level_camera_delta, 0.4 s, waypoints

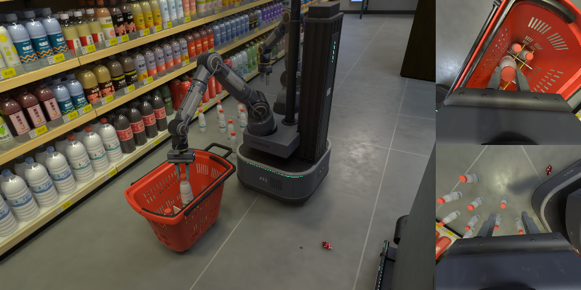R 269 715 1952, 1 100 0, 38 0 -92, 58. L -213 787 1034, -2 98 -21, -99 1 12, 30. Base. Camera 1198, -4 52 85, 100 8 0

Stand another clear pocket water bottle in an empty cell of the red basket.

R500500500 L500612500500500500494 B500500500
